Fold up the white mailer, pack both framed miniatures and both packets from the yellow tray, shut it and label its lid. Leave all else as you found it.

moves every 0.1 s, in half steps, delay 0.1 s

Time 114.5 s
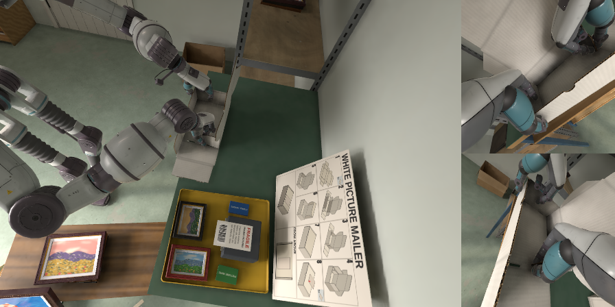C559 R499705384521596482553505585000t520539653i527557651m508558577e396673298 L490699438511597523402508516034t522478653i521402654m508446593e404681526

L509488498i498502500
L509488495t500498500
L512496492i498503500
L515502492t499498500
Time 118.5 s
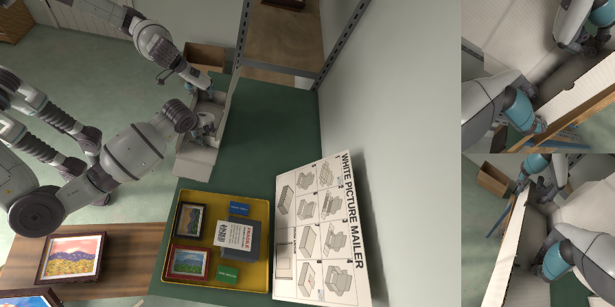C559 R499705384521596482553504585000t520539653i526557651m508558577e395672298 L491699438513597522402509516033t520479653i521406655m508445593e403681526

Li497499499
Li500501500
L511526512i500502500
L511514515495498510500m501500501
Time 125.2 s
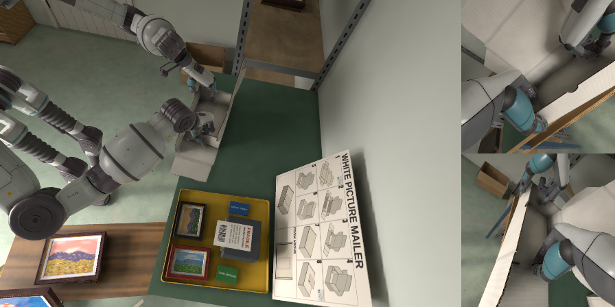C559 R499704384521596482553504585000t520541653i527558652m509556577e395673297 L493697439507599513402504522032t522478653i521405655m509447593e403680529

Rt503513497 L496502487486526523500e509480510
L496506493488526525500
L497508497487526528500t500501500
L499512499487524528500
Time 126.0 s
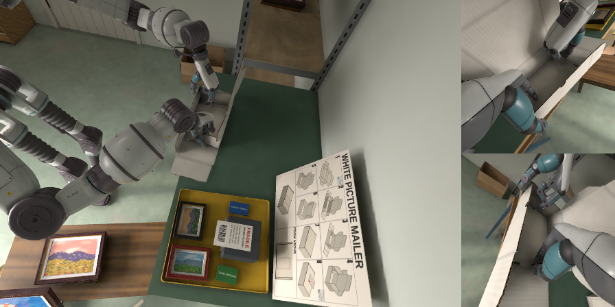C559 R499704384521596482553504585000t519541653i527558652m509556577e395672297 L490699436474597500420478556033t522479653i521405655m508446592e408674530

L500522500491518519500
L500528500494512514500
L500532500
L501534499
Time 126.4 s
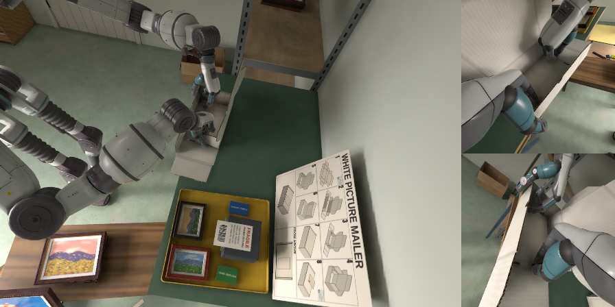C559 R499704384521596482553504585000t519541653i527558652m509556577e395672297 L489703435462592498430472566033t522479653i521405655m508446592e410674527

Rt504513496 L500538500
L497544503
Li499494501
Li499492501
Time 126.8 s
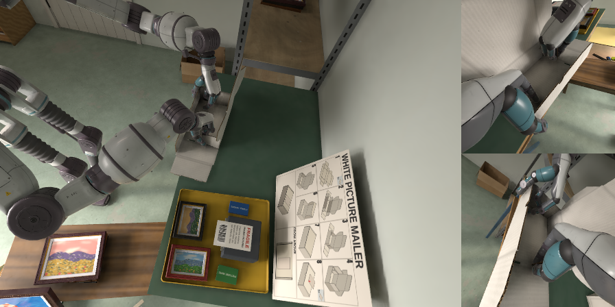C559 R498704384521596482553504585000t519541653i527558652m509556577e395672297 L490705435464593496429476566031t522480654i522411653m508446592e409675526

Lt499498500i498491502
Li498489502
L493540504i498488502
L494546505t499498499i498487502
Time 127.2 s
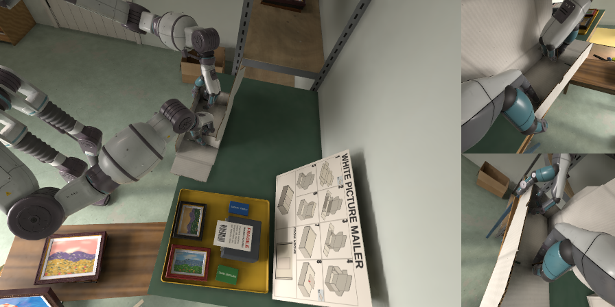C559 R498704384521596482553504585000t519541653i527558652m509557577e395672297 L490705435465594495429477566030t522479654i522411653m508446592e409676527

Rt505513497 L494548505i498486502
Li497484502
Li497482502
Li497481502
Li496480502
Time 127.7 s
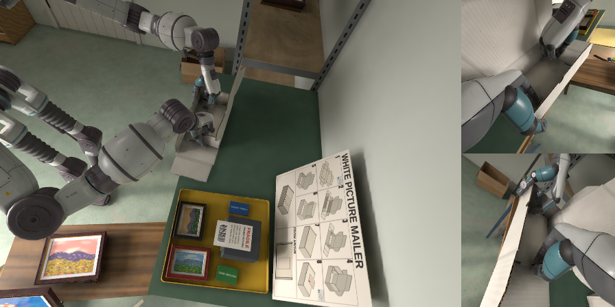C559 R498704384521596482553504585000t519541653i527558652m509557577e395672297 L490705435466594495429478566029t521478653i523412653m508446592e408676527

Rt503507498i500497499 Li496478502
R503508500t500501500i500499500m500500501 Lt499500501i496477502
R501508499t500499500i500501500 Li496476501
R501508499503500500500 Li496475501
R503502497t501499500i500501500 Li496474500
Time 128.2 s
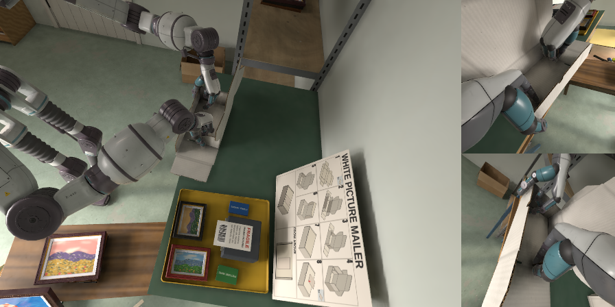C559 R497704384521596483553504585000t518539653i526560652m509557578e394673297 L490705435466594495429478566030t521479654i522411654m508446592e408676527

R506494495501498501500i500502500 Li496473500
R506482489503500503500t501496499i499505500 Lt500500499i496472500
R504468483508508506500t502494500i498515502m500499506 Li495471499
R497464479514516509500t502491500i497519502m500497509 Li495470499
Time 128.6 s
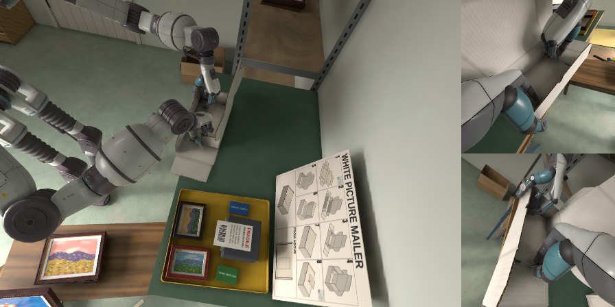C559 R497702382521597484553502585003t519537653i526563652m509557578e394672295 L490704435466594495429478567030t521478653i522411654m508446592e408676527

R490464477519524509500t502490500i497520502m500499506 Li495469499
R485468478524530508500t501489500i498516501m500499507 Li495468499
R484470479524532508500t501489500i498514500m500500506 Li495467499
R484472479522532507500i498510500m500499505
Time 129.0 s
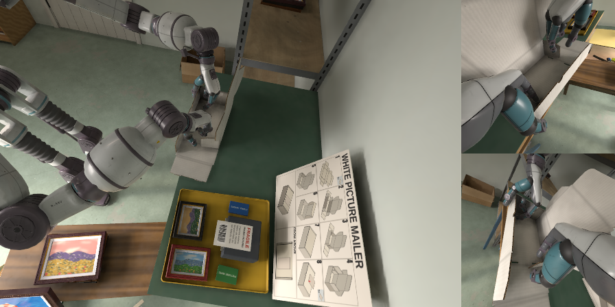C559 R493693378514599496567494574025t521525653i523587655m509554588e389672291 L490704435466594495429478567030t521478653i522410654m508446592e408676527

R487474480522532504500t500497500i499506500m500500503 Li495466498
R490480480523532501500
R492484483521532497500t500501500 Li495466498
R496490487519534491500 Li495465497
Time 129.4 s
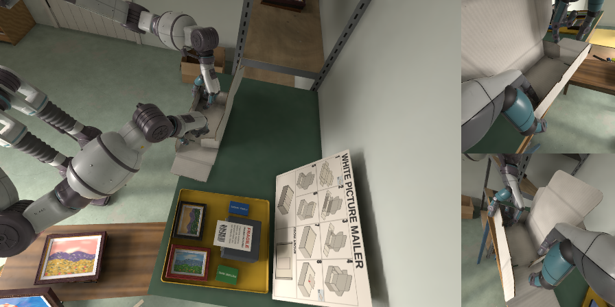C559 R488687375513599509582484555034t521520653i521595655m509554592e381676287 L489704435466594495429478567031t521478653i522409654m508446592e408676527

R498494489516534485500t500501500
R502498490516532482500 Li494464497
R505500490515532481500
R506504492512532481500
